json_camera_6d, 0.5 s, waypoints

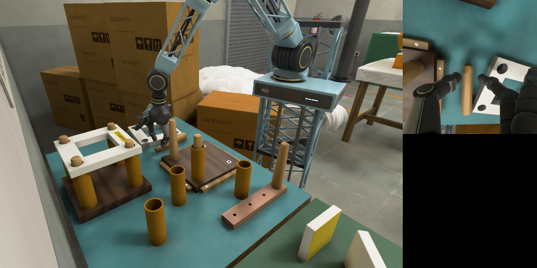R -186 24 1032, -9 84 54, -72 -43 54, 36, tips 0 -31 176, 30 123 159, 0 28 178, -30 123 159. Base. Camera 1453, 0 -88 -47
{"arm": {"position": [-0.186, 0.024, 1.032], "rotation": [-0.687, 0.342, -0.641, -0.721, -0.430, 0.544], "gripper": 0.036, "thumb": [0.000, -0.031, 0.176], "index": [0.030, 0.123, 0.159], "middle": [0.000, 0.028, 0.178], "ring": [-0.030, 0.123, 0.159]}, "base": [0.000, 0.000, 0.000]}

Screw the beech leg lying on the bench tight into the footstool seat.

{"arm": {"position": [-0.187, 0.055, 1.049], "rotation": [-0.687, 0.334, -0.646, -0.721, -0.429, 0.545], "gripper": 0.019, "thumb": [0.000, -0.023, 0.176], "index": [0.030, 0.125, 0.156], "middle": [0.000, 0.021, 0.178], "ring": [-0.030, 0.124, 0.157]}, "base": [0.000, 0.000, 0.000]}
